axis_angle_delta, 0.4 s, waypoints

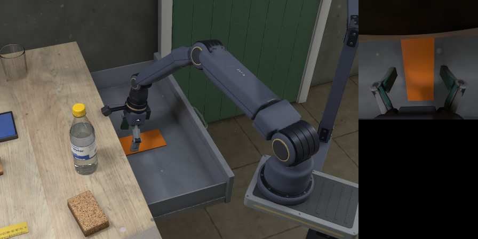R 632 -186 756, 14 15 -98, 70 -72 -2, 96. Camera 42 860 1931, 28 -69 -67, -92 -40 3

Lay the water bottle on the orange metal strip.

position: -2.1 -0.3 6.0; rotation: 0.34 0.60 -0.72 17.1
